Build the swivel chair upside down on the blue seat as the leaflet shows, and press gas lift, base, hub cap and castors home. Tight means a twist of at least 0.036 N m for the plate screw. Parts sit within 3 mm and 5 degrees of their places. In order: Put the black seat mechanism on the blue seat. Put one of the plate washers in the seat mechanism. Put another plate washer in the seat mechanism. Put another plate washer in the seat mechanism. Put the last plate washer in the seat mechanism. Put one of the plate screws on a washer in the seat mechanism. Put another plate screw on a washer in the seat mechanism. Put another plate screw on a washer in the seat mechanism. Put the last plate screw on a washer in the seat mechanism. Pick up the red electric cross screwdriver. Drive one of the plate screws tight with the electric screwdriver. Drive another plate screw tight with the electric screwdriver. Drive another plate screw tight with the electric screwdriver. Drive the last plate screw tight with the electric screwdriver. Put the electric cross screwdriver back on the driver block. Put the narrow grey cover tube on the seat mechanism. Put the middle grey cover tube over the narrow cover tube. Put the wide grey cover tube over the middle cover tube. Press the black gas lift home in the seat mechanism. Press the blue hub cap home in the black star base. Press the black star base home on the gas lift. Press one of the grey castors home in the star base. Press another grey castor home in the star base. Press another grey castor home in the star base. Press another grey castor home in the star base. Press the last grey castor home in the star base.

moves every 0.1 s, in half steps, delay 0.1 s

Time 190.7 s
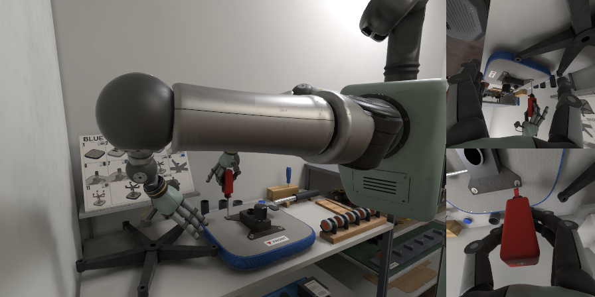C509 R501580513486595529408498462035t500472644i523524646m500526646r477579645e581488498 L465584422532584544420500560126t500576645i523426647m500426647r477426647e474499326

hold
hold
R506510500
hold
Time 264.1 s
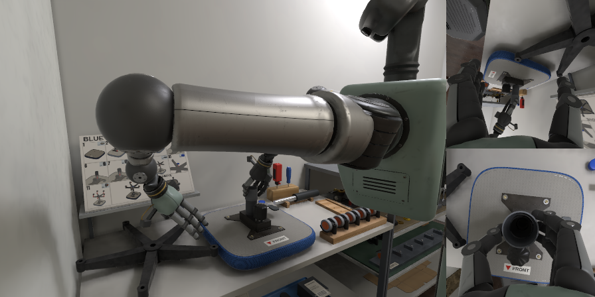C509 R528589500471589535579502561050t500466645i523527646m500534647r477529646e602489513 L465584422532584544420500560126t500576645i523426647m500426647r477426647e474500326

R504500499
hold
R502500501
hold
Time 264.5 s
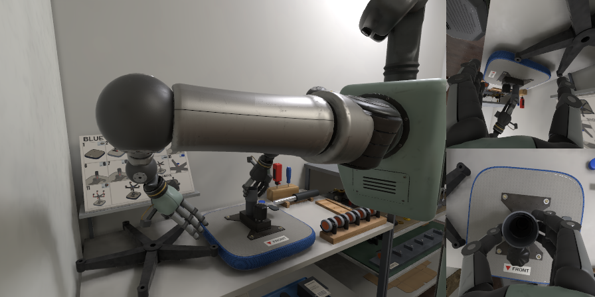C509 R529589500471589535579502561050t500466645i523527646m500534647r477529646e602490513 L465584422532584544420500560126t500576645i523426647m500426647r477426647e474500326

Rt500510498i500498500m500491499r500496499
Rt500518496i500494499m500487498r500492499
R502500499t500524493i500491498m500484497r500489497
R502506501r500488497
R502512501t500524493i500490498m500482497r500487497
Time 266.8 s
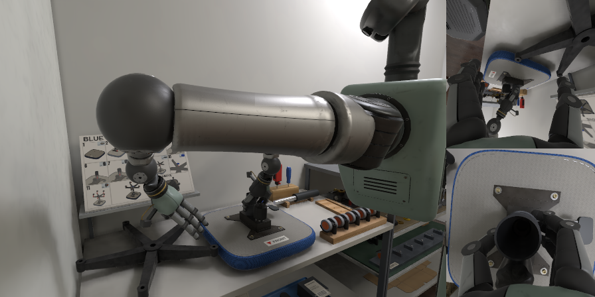C509 R528607501471589535579502561051t500466645i523526646m500534647r477529646e598500513 L465584422532584544420500560126t500576645i523426647m500426647r477426647e474500326

R504504499t500501500i500501500m500501500r500501500
Rt500498500i500503500m500502500r500503501
Rt500494500i500510500m500506500r500509501
Rt500489500i500516500m500510500r500515501
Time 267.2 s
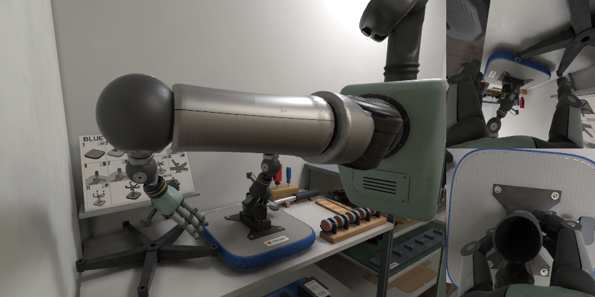C509 R528607501471589535579502561054t500464645i523528646m500536647r477529646e597501513 L465584422532584544420500560126t500576645i523426647m500426647r477426647e474500326

Ri500512501m500507500r500518501
Rt500495500m500503500r500518501
Rt500499500m500499500r500508500
Rr500498500
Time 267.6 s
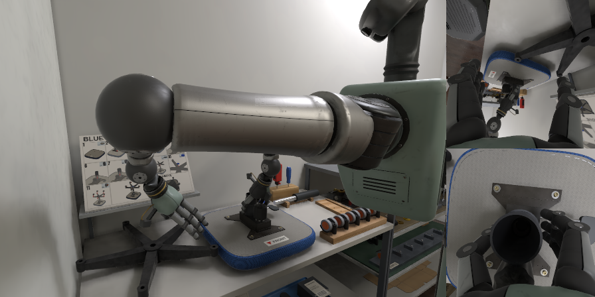C509 R528608501471589535579502561070t500456645i523542647m500543647r477547647e597501513 L465584422532584544420500560126t500576645i523426647m500426647r477426647e474500326

R502492499r500495500
R502486499
R502478499
R504470499
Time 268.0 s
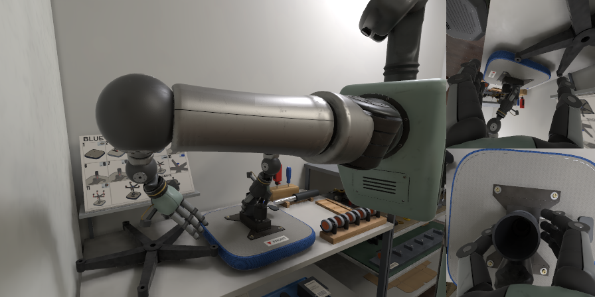C509 R528606501471589535579502561069t500456645i523542647m500542647r477543647e598500513 L465584422532584544420500560126t500576645i523426647m500426647r477426647e474500325

R504464499r500499500
R502458499
R502456499
R502454501
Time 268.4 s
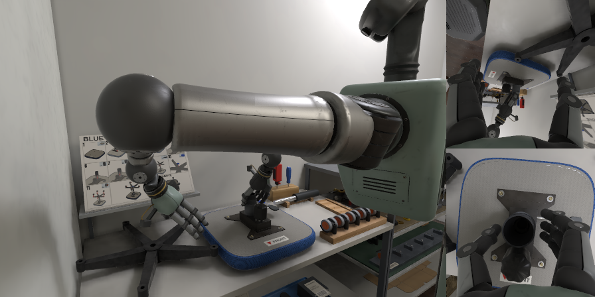C509 R528598501471589535579502561069t500456645i523542647m500542647r477542647e599496513 L465584422532584544420500560126t500576645i523426647m500426647r477426647e474500325

R503446503
R507438504499502502500
R521438517495508505500
R536444536492514508500
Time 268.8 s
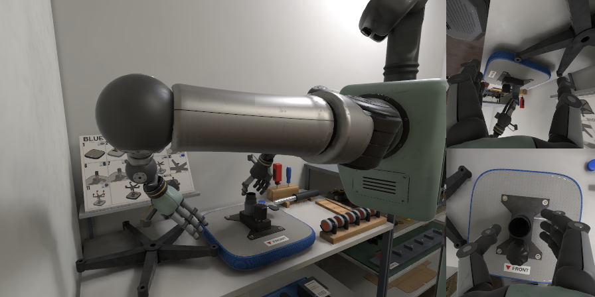C509 R529586502470589535580504560069t500456645i523542647m500542647r477542647e603489514 L465584422532584544420500560126t500576645i523426647m500426647r477426647e474500326

R555462558487522514500e601488529
R571480572482530519500
R581494580481534522500
R584502585479534522500
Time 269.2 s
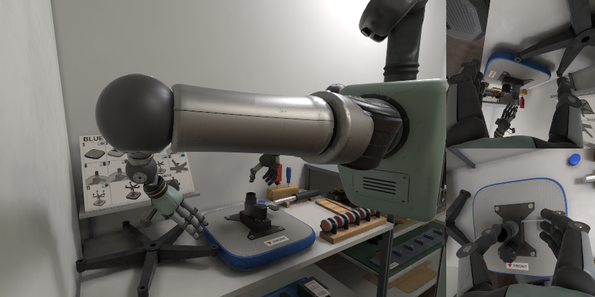C509 R542579515466589531588519543069t500456645i523542647m500542647r477542647e625486520 L465584422532584544420500560126t500576645i523426647m500426647r477426647e474500326

R584512583479534522500
R582516584478534520500
R582518584476534521500e619540479
R582518584476534521500
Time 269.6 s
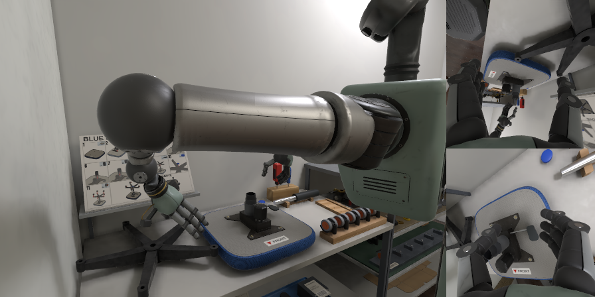C509 R560581534459588526591538514069t500456645i523542647m500542647r477542647e657497521 L465584422532584544420500560126t500576645i523426647m500426647r477426647e474500325

R582522584476534519500
R582526584474534519500
R580530583474534519500
R581534580474534517500
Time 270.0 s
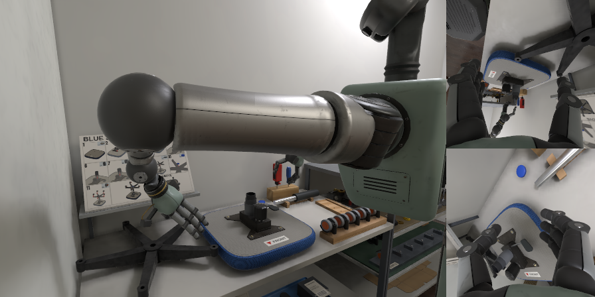C509 R577587553452585520584551482069t500456645i523542647m500542647r477542647e678505515 L465584423532584544420500560126t500576645i523426647m500426647r477426647e474500326

R579534581473534515500
R579536581473534515500
R577540579473532515500
R576544577473532515500
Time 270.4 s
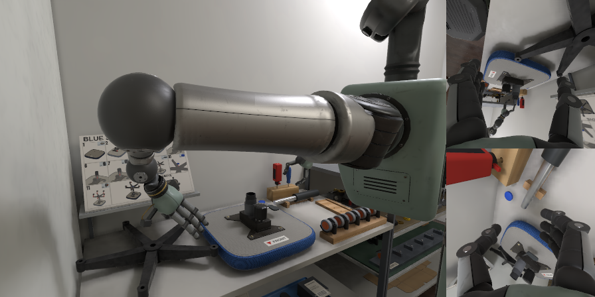C509 R594595571446583515569553451069t500456645i523542647m500542647r477542647e685509511 L465584423532584544420500560126t500576645i523426647m500426647r477426647e474500326

R574548576471532516500e472508518
R568552571473530513500
R559552561478526510500
R547550544482520509500
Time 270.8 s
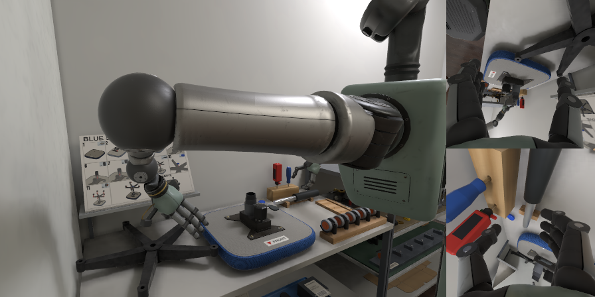C509 R610606588441580510550546427068t500456645i523542647m500542647r477542647e680512514 L465584423532584544420500560126t500576645i523426647m500426647r477426647e474500326

R528538528489512505500
R513524511496506501500
R504510501
hold
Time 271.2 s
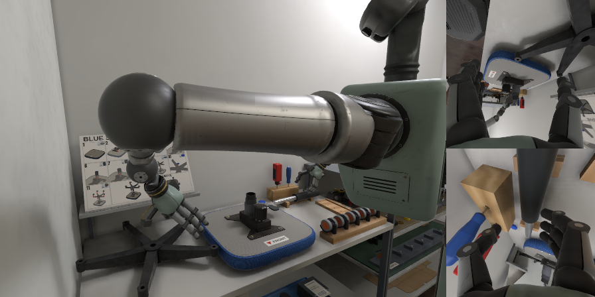C509 R615614593439579509542542419068t500456645i523542647m500542647r477542647e673517517 L465584423532584544420500560126t500576645i523426647m500426647r477426647e474500326

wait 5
R499498498
hold
hold
R499496498
hold
R499504498
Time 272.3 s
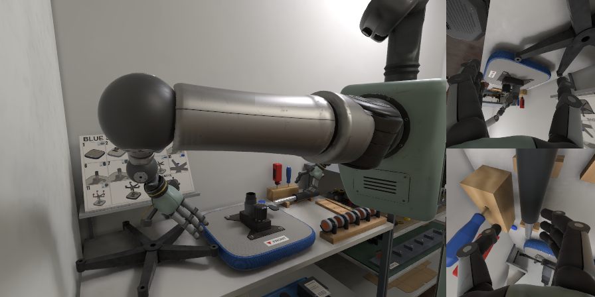C509 R615614593439579509542542420068t500456645i523542647m500542647r477542647e673518517 L465584423532584544420500560126t500576645i523426647m500426647r477426647e474500326

R499518496500502500500
R497530497
R498540499501502502500
R499544498
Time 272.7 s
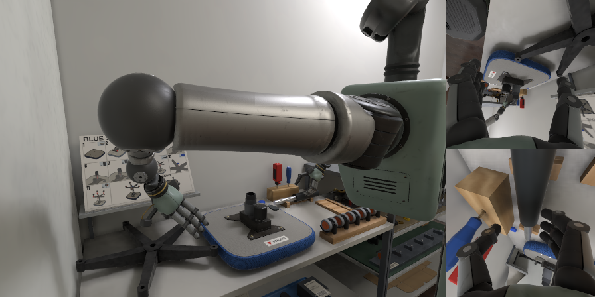C509 R614618593439579510541542419068t500456645i523542647m500542647r477542647e671520517 L465584423532584544420500560126t500576645i523426647m500426647r477426647e474500326

R499540496
R501532498
R499524498
R501516498
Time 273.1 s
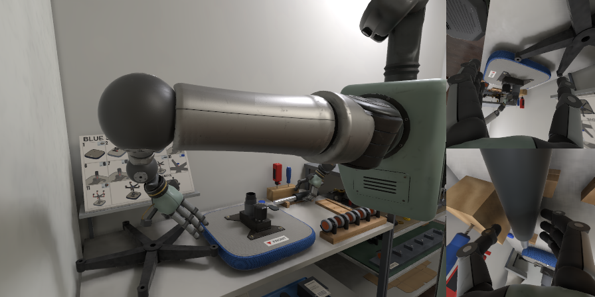C509 R614627593438578510541542419068t500456645i523542647m500542647r477542647e667526518 L465584423532584544420500560126t500576645i523426647m500426647r477426647e474500326

hold
Ri500503501
Ri500504501
Ri500505501
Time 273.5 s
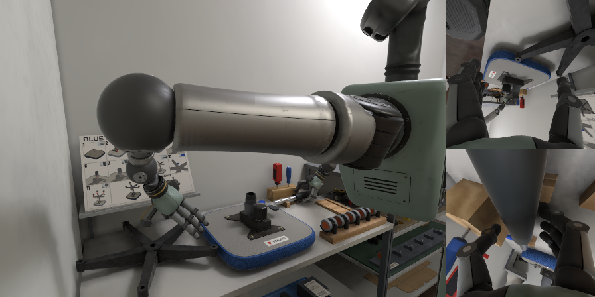C509 R614629592439578510541542419068t500456645i523539646m500542647r477542647e666528518 L465584422532584544420500560126t500576645i523426647m500426647r477426647e474500326

Rt500504500i500497501m500497500r500497500
Rt500505500i500495501m500495500r500495500
Rt500505500m500495500r500495500
Rt500505500i500495501m500495500r500495500
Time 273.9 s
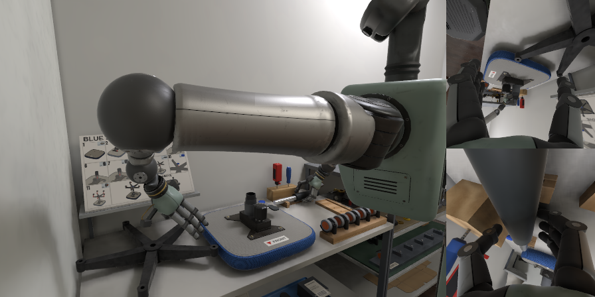C509 R614629593439579510541542419062t500459645i523534646m500539647r477539647e666528518 L465584422532584544420500560126t500576645i523426647m500426647r477426647e474500326

Rt500505500i500496501m500495500r500495500
Rt500505500i500496501m500495500r500495500
Rt500505500i500495500m500495500r500495500
Rt500505500i500495500m500495500r500495500
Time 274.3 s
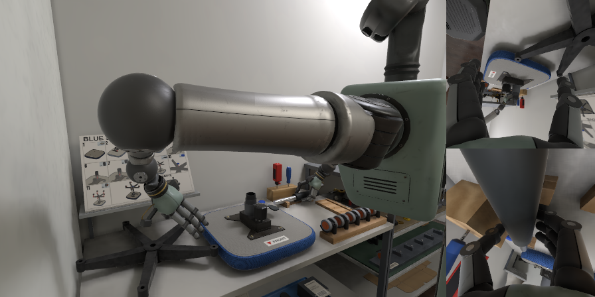C509 R614630593439578510541542419052t500464645i523528647m500534647r477534647e666528518 L465584423532584544420500560126t500576645i523426647m500426647r477426647e474500326

Rt500505500i500495500m500495500r500495500
Rt500505500i500500499m500495500r500495500
Rt500502500i500501500m500494500r500495500
Rt500499500m500499500r500499500
Rt500512497i500492498m500494498r500495498
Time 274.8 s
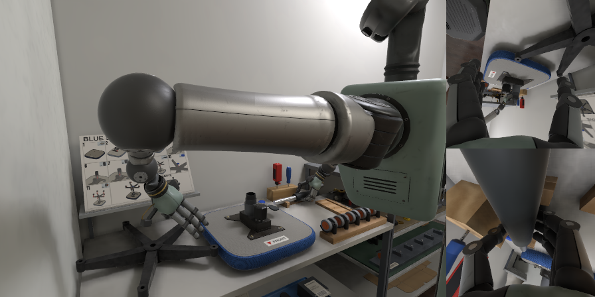C509 R614630593438578510541542419043t500469645i523526646m500529647r477528646e666528518 L465584423532584544420500560126t500576645i523426647m500426647r477426647e474500326

Rt500524493i500486497m500488497r500489497
Rt500532488i500482495m500482495r500484496
Rt500530488r500484496
Rt500530488i500482495m500481495r500483496
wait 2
R499492498
R499484498
R499470498
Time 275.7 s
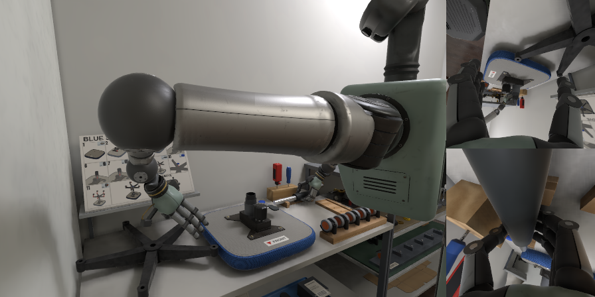C509 R614630593439578510541542419041t500471645i523526647m500529647r477528647e666528518 L465584423532584544420500560126t500576645i523426647m500426647r477426647e474500326

R499456498
R496444493504498499500
R492430486508494498500
R478418473516488498500i500480494r500483495
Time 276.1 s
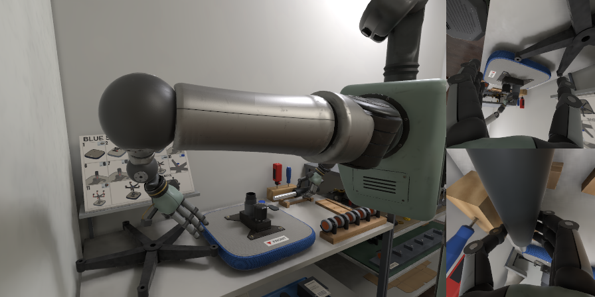C509 R613621592439578511542543420041t500471644i523526647m500529647r477528647e670523517 L465584423532584544420500560126t500576645i523426647m500426647r477426647e474500325

R467414459524484498500
R455408446532478498500
R449402439538474494500
R442398435540474494500
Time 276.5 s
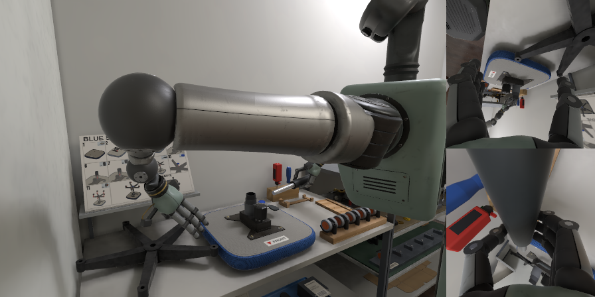C509 R606603583439577518553557437041t500471644i523526647m500529647r477528647e684513511 L465584423532584544420500560126t500576645i523426647m500426647r477426647e474500325

R439402433538474494500
R438406429537474492500
R438410427539474490500
R438414427539474490500
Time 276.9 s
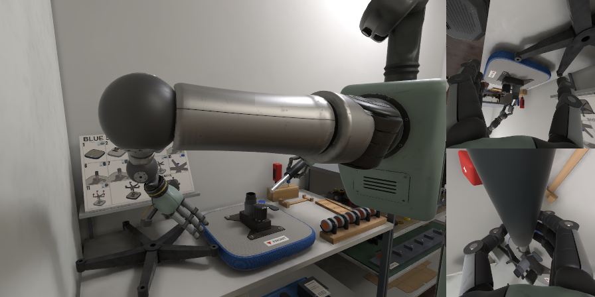C509 R593583569439574529566568467041t500471644i523526647m500530647r477528647e695511504 L465584423532584544420500560126t500576645i523426647m500426647r477426647e474500326

R435416426537474490500
R435418424536476488500
R432416423538476488500
R432422423540478485500
